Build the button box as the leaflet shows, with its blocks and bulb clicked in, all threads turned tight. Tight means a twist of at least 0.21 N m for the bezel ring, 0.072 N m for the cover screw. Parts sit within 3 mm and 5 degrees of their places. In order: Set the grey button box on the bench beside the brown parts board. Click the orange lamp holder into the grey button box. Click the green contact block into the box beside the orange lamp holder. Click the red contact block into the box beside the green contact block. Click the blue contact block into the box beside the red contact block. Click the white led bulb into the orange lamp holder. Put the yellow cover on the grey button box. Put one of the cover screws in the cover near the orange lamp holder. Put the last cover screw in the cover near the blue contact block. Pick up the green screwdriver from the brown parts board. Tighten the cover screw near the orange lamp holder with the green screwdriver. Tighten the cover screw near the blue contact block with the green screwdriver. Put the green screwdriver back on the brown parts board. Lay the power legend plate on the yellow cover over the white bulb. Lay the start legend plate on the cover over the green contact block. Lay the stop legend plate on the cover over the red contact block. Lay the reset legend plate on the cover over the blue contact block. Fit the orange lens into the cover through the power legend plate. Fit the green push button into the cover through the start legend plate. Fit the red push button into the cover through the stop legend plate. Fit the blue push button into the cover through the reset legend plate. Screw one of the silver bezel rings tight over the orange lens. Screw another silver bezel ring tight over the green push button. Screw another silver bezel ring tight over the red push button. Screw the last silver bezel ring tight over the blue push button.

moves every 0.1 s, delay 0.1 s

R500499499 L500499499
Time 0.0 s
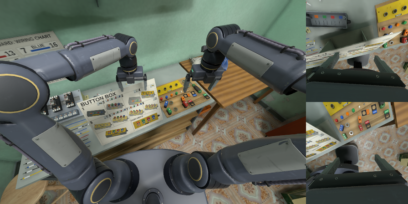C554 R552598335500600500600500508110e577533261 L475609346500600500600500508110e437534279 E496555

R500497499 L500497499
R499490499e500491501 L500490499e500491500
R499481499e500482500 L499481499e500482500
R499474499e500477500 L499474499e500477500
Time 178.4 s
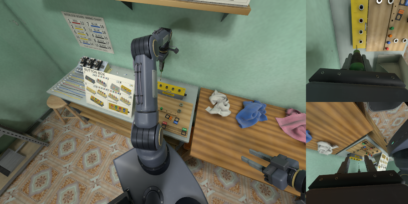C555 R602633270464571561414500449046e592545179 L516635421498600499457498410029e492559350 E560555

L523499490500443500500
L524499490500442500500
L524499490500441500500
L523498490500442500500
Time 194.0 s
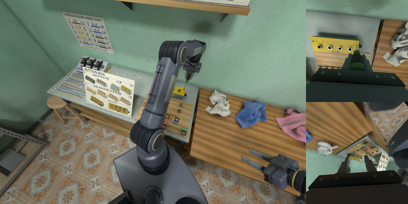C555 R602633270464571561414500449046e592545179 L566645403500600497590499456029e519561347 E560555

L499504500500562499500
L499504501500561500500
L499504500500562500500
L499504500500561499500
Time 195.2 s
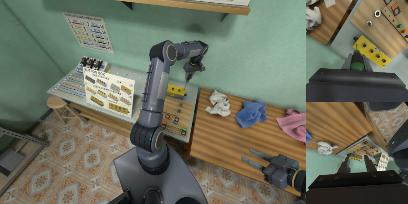C555 R602633270464571561414500449046e592545179 L566645404497600502401498489029e510565353 E560555

L499504500500538499500e492507506
hold
hold
hold
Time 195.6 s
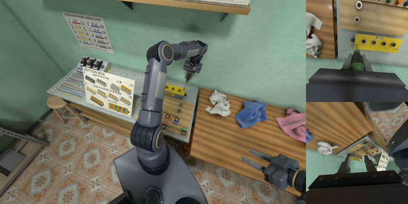C555 R602632270464571561414500449046e592545179 L566645404499600502405498531029e507567355 E560555

L500499500
L499496500500497500500
L499495499501477500500
L499495499501455500500
L500497498501443500500
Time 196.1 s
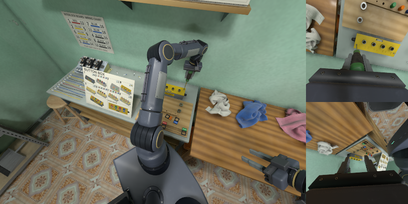C555 R602632270464571561414500449046e591545178 L565644403498600502402498519029e507566354 E560555

L499498499500440500500
L499499499500440500500
L499499499500440500500
L500499499500439500500
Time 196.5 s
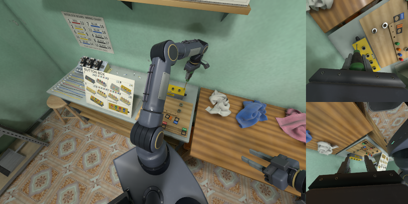C555 R602632270464571561414500449046e591545179 L565644403498600500426498433029e511564352 E560555

L500498499500439500500
L499499499500440500500
L499499499501440500500
L499499498501440500500e504497497
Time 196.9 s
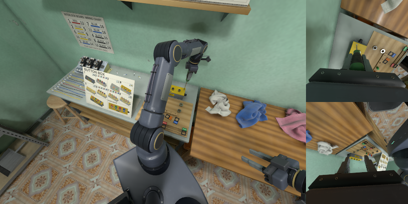C555 R602632270464571561414500449046e591545179 L565644403498600498503498400029e514563350 E560555

L500499498500440500500
L500499499500441500500
L500499499500440500500
L499499499500440500500
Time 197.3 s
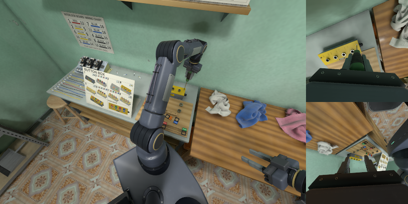C555 R602632270464571561414500449046e591545179 L566644403500600498577499436029e516562348 E560555

L499499499500440500500
L499499500500440500500
L500498499501440500500
L500498499501440500500
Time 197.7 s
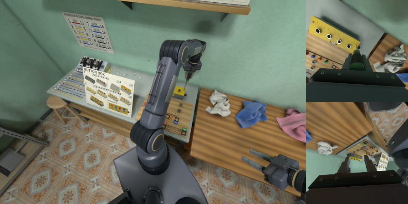C555 R602632270464571561414500449046e591545179 L566644403502600498598499518029e519560346 E560555

L499498499501441500500
L499499499500440499500
L499500499500444499500
L499504500500463500500
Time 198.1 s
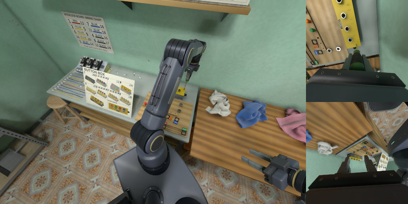C555 R602632270464571561414500449046e591545179 L566644403503600501553498585029e523558342 E560555

L499507499500488500500
L500506499500521500500
L500504499500546500500
L500504500500558500500
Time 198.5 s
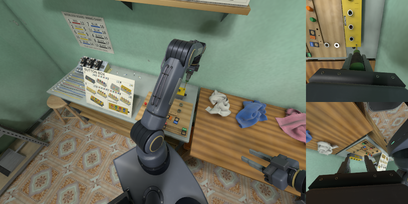C555 R602632270464571561414500449046e592545179 L566645404502600500551499586029e524558342 E560555

L499504500500561499500
L499504500500563499500
L499504499500562499500e488506511
L499504499500562500500
